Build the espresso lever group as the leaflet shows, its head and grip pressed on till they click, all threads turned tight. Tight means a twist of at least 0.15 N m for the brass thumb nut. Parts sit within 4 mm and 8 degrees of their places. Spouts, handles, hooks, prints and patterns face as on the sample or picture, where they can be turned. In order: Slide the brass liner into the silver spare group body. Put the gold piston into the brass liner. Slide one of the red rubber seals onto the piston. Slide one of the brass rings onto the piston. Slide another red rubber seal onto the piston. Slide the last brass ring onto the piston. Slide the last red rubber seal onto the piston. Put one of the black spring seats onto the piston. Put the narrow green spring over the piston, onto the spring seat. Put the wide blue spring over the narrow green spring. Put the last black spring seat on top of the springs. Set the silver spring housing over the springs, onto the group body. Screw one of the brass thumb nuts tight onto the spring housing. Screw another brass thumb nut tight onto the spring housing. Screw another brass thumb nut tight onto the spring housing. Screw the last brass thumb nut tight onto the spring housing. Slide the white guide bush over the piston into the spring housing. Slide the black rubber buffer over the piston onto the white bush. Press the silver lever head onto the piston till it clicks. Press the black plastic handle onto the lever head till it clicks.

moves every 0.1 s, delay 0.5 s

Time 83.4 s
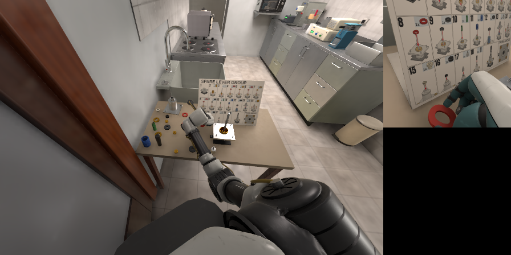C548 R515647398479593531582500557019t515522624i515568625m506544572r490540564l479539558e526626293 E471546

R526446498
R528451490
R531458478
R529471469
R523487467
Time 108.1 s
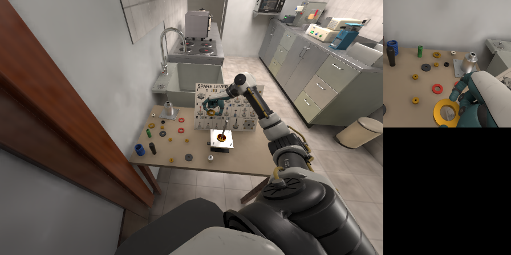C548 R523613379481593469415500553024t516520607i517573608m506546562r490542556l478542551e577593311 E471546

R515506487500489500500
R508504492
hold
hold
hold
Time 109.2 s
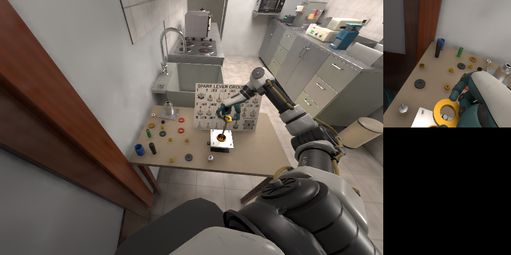C548 R540612367493593463401500517024t516520607i517573608m506546562r490542556l478542551e589580307 E471546

R499547499
R499539499
R499529499
R499520499
R500509499
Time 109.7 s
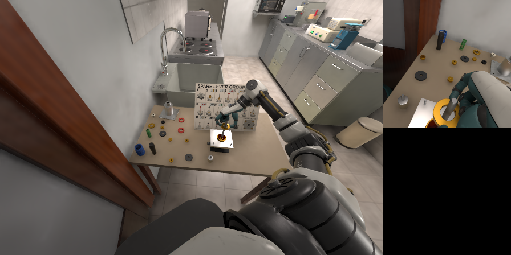C548 R540628366493593463402500517024t516520607i517573608m506546562r490542556l478542551e586588306 E471546

R500502499t500505499i500495499r500501500
Rt501506499
Ri501494498
Rt501507498i501493498
hold
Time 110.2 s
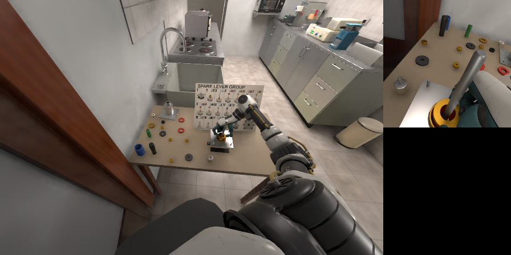C548 R540647367493593463402500517024t516520607i517573608m506546562r490542556l478542551e579598304 E471546

R499498499t500507498
R498498499
hold
hold
hold
Rt500504499i500496499
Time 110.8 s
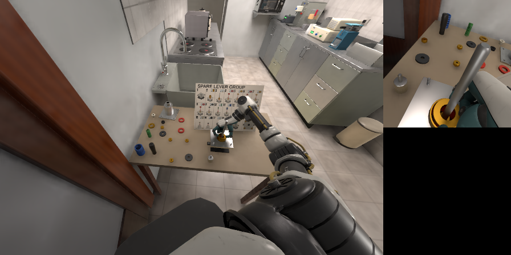C548 R540648367493593463402500517024t517520606i516573608m506546562r490543556l478542551e579599304 E471546

Rt501500500i500499500
Rt499498500i500502500
Rt499496501i500504500
Rt498496500
hold
hold
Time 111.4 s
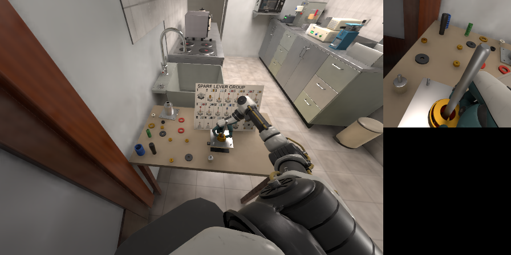C548 R540648367493593463402500517025t517520606i516574608m506546562r490543556l478542551e578599304 E471546

Rt500498500
hold
hold
R501487504t500498500
R502477510
R503474517t500500499m500499504r500499502l500499501
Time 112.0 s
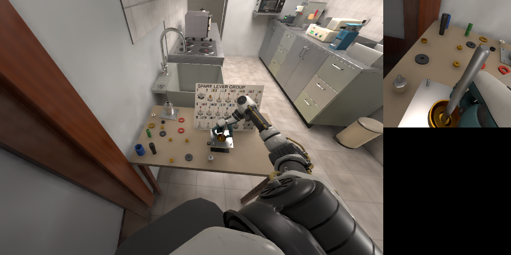C548 R540648367493593463402500517031t516516607i516578608m506546562r490543556l478542551e579599305 E471546

R502482518t500501500m500498507r500498506l501498505
R501489512m500498507r500499505l500499504
Rm500499507r500499503l501498504
R500497499m500500505r500498504l501498503
Rl501499503
hold
Rt500500501i499501502m500500501
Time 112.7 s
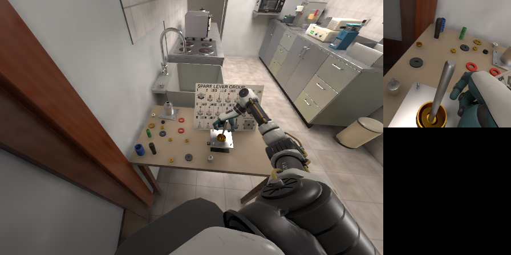C548 R541640373493593463402500518030t516515607i516578608m506544566r490542558l478541552e575597310 E471546

Rt501496508i498507510
Rt502487515i498517516r500500501
Rt499478514i500522513r500501501l500500501
Rt499478508r500501501
Ri501509500r500501501l500500501
